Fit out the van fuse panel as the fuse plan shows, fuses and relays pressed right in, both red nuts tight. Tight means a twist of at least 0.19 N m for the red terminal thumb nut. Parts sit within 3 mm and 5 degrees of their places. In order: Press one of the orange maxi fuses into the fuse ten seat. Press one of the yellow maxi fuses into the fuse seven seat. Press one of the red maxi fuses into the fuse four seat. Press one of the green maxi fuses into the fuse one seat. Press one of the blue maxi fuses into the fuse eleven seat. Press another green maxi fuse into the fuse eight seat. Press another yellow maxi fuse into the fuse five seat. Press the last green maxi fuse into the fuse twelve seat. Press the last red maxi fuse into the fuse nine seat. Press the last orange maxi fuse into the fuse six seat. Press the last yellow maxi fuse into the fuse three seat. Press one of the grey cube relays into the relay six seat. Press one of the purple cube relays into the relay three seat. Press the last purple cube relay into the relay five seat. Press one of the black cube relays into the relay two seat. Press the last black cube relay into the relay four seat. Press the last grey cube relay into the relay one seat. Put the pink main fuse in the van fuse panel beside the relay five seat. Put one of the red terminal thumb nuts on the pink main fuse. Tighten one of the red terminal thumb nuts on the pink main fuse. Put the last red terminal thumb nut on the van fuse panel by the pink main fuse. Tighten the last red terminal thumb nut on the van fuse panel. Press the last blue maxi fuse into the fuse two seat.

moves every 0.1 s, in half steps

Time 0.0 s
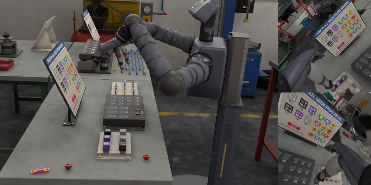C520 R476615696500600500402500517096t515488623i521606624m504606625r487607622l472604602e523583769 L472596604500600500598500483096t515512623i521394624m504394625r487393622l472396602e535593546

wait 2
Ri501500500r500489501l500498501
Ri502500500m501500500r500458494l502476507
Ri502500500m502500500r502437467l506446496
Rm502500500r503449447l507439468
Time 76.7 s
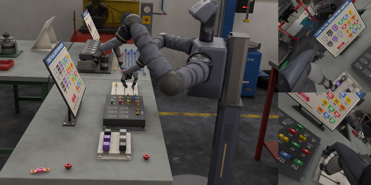C520 R494657722500600500400500499022t515528624i524565625m507565625r490541563l479540556e547603798 L472595604500600500598500483096t515512623i521394624m504394625r487393622l472396602e535594547

R507500612500496500500r500500502l500500502
R507500612r500500502
R508500614500498500500
R507500612r500500501l500500502
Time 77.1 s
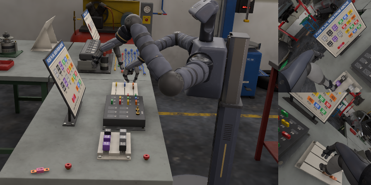C520 R496657743500600500400500496022t515528624i524565625m506566625r490541565l478540558e572601810 L472596604500600500598500483096t515512623i521394624m504394625r487393622l472396602e535594547

R509502610500498500500
R508504598
R506506582
R504510556
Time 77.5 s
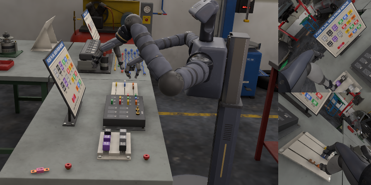C520 R498658768500600500400500495022t515528624i524565625m506566625r490541566l478539559e590601812 L472595604500600500598500483096t515512623i521394624m504394625r487393622l472396602e535594547

R501514530500500500500
R501514512
R500512504
hold
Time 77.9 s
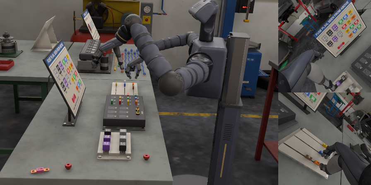C520 R498661772500600500400500495022t515528624i524565625m506566625r490541566l478540559e592601812 L472596604500600500598500483096t515512623i521394624m504394625r487393622l472396602e535594547

hold
hold
R502510498
R504524498500498500500
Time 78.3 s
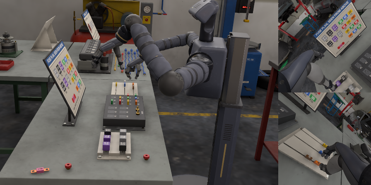C520 R498662772500600500400500495022t515528624i524565625m506566625r490541566l478540559e592601812 L472595604500600500598500483096t515512623i521394624m504394625r487393622l472396602e535594547

R506538497
R504546500t500503500i500496500m500496500
R504540500t500504499i500498499m500498499
R502524500t500503500i500497500m500497500
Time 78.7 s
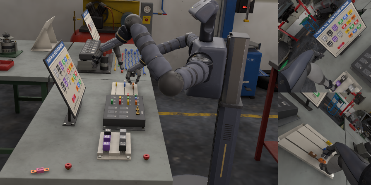C520 R499670771500600500400500494017t515531624i524563625m506563625r490541566l478540559e591603812 L472595604500600500598500483096t515512623i521394624m504394625r487393622l472396602e535594547

R500512500t500504500i500495500m500495500
Ri500497501m500496501
Rt500504500i500495500m500495500
Rt500504500i500494500m500495500
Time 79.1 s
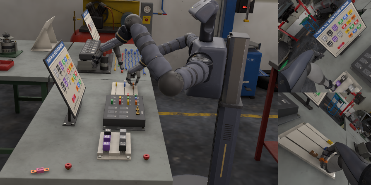C520 R499672771500600500400500494009t515534624i524559626m506559626r490541566l478540559e591603812 L472595604500600500598500483096t515512623i521394624m504394625r487393622l472396602e535594547

Rt500504500i500494500m500495500
R500498500t500501500i500498500m500499500
R500484500t500505498i499498498m500498498
R500464496t501510496i498496497m500497497r500500497l501500498
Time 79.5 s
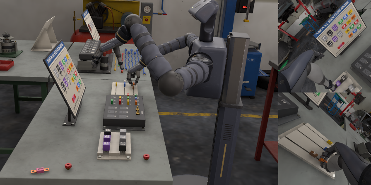C520 R499671771500600500400500494007t515535625i524556626m506556626r490541566l478540559e591603812 L472596604500600500598500483096t515512623i521394624m504394625r487393622l472396602e535594547

R496440478t501512495i498495497m500495497e492484503
R492428457t501511496r500500497l501501497
R483446427t501510497r500500497
R476476404l500500498
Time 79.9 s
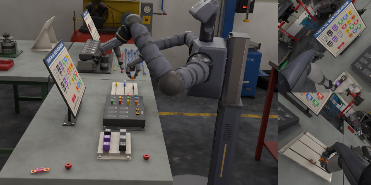C520 R497658762500600500400500494005t515537623i523557625m506556625r490541562l479540556e586600812 L472595604500600500598500483096t515512623i521394624m504394625r487393622l472396602e535594547

R473492394r500500497l500500498
R475498392
R477500392r500501497l500501498e392504463
R475500392e391502453
